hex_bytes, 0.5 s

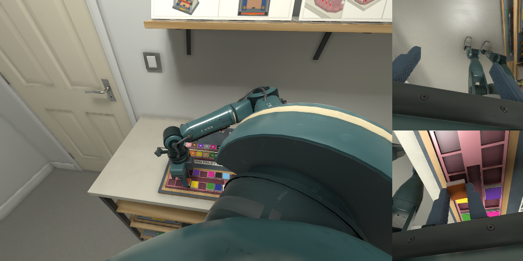R -39 533 313, 16 98 -12, 14 10 99, 27. L -466 233 -161, 0 100 0, 62 0 79, 110. Base. Head -52 41. Camera 589, 0 66 75, 100 0 0

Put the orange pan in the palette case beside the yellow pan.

8318358887B8847823FFF800800800800800800000800800800800800
